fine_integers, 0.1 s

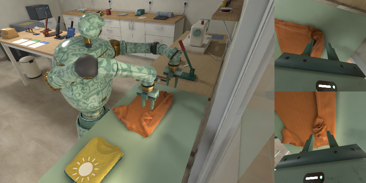R 531 -26 902, 0 1 -100, 100 0 0, 42. L 573 235 905, 0 0 -100, 100 0 0, 43. Base. Camera 836 -614 1492, -43 68 -59, 86 51 -4
53059,-2640,90237,-22168,-22202,-166,4249,57290,23451,90491,22134,22232,0,4345,0,0,0

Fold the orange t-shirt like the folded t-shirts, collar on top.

53187,-2672,90226,-22472,-21910,-184,4249,57323,23317,90421,22294,22063,13,4345,1,-1,0
